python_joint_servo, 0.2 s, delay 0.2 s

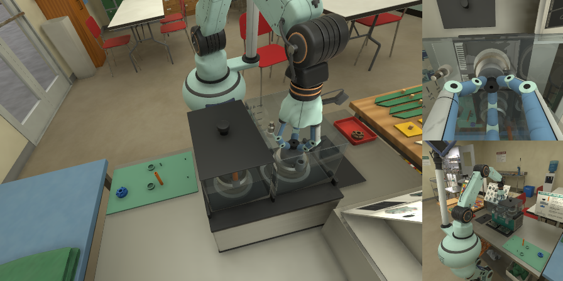R joints -10 29 81 -2 62 43, 542 95 1011, 0 0 -100, 84 -54 0, 21, tips 0 -20 146, 16 7 146, -15 9 146. Torso joints 269. Base. Camera 868 -132 1418, -71 5 -70, 21 97 -15
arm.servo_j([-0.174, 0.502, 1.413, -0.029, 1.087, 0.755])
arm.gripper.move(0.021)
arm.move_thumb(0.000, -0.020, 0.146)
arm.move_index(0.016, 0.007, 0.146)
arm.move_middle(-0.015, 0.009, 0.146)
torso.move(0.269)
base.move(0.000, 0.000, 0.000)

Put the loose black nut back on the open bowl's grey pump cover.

arm.servo_j([-0.171, 0.504, 1.410, -0.032, 1.089, 1.714])
arm.gripper.move(0.006)
arm.move_thumb(0.000, -0.005, 0.139)
arm.move_index(0.003, -0.001, 0.139)
arm.move_middle(-0.005, -0.002, 0.139)
